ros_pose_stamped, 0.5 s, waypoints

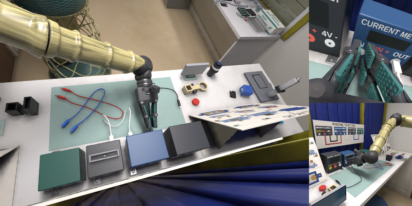R 925 -181 869, 77 -51 -38, -55 -83 0, 10. Base. Camera 980 -390 1426, -17 45 -88, 73 65 20
pose: {position: {x: 0.9249, y: -0.1809, z: 0.8687}, orientation: {x: 0.795, y: -0.240, z: 0.535, w: 0.159}}
gripper: {position: 0.0103}
base: {forward: 0.0000, left: 0.0000, turn_left: 0.000}

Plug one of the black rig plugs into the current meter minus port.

pose: {position: {x: 0.9383, y: -0.1897, z: 0.8687}, orientation: {x: 0.791, y: -0.239, z: 0.540, w: 0.160}}
gripper: {position: 0.0000}
base: {forward: 0.0001, left: 0.0000, turn_left: 0.000}
